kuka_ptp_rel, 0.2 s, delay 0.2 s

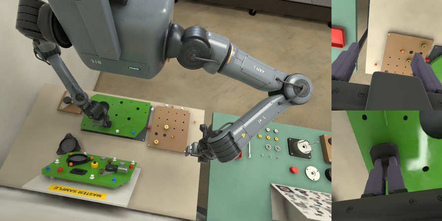R joints -26 34 -38 113 -21 -70 -21, 139 -169 83, 0 0 -100, -100 0 0, 11. L joints 23 80 -41 132 -82 -19 136, 280 369 320, 0 0 -100, 0 -100 0, 94. Torso joints 729. Base. Camera 451 206 1135, -40 -2 -92, -17 98 5

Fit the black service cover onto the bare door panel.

R: PTP_REL {A1 0.85, A2 0.44, A3 -1.16, A4 -1.33, A5 0.88, A6 1.86, A7 -0.48}
R: GRIP(0.0)
